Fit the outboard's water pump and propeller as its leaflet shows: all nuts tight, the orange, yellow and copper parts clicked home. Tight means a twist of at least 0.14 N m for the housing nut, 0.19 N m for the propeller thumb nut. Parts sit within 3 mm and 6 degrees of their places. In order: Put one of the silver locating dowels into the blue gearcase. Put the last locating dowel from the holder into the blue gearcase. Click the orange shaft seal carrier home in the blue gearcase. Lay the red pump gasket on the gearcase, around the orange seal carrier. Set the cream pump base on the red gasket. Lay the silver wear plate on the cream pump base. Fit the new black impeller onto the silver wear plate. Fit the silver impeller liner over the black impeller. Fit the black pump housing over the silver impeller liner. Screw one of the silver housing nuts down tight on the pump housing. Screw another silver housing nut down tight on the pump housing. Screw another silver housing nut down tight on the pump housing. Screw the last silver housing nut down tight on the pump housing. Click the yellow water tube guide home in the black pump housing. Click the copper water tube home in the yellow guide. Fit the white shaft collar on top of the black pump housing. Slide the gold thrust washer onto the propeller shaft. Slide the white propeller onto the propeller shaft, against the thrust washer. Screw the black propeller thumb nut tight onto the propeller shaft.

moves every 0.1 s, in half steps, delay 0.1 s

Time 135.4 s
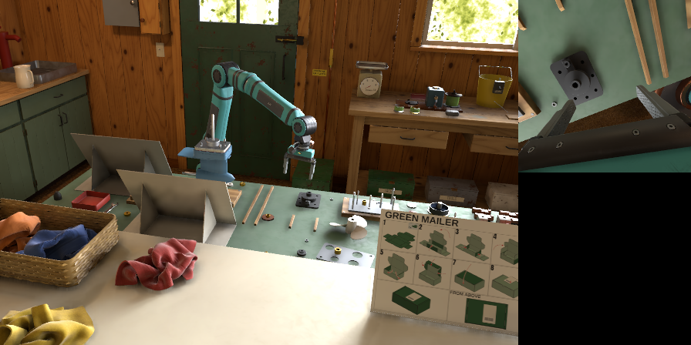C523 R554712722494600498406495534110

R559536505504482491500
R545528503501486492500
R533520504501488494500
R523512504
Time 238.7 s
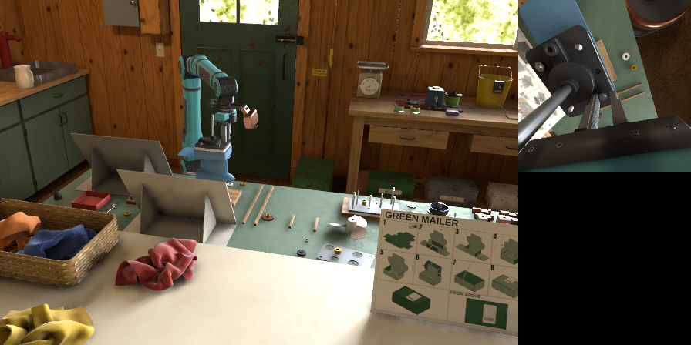C523 R470668719500600500525500597017

R497498507500372500500
R497498507500372500500
R495498506500372500500
R496496505500372500500
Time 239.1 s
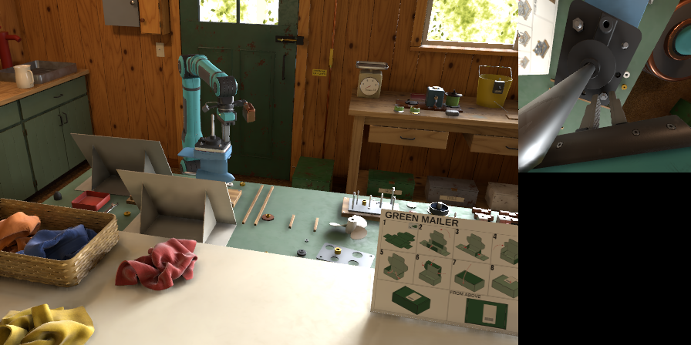C523 R470668720500600499445501584017

R496496505500376500500
R496496505500396500500
R497498503499426502500
R497498503499472502500
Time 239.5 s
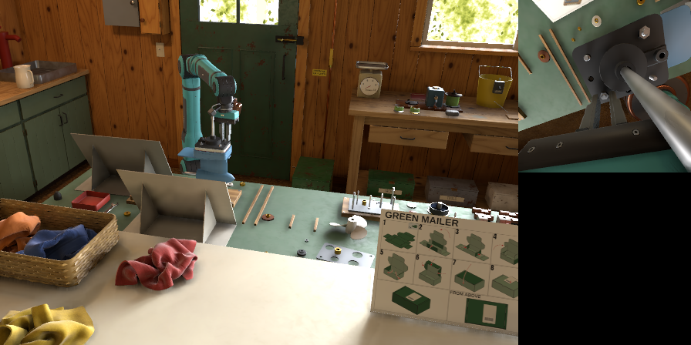C523 R470668721501600500403501524017

R499498502502518501490
R501496503500566500500
R502496501500600500500
R503496499500620500500
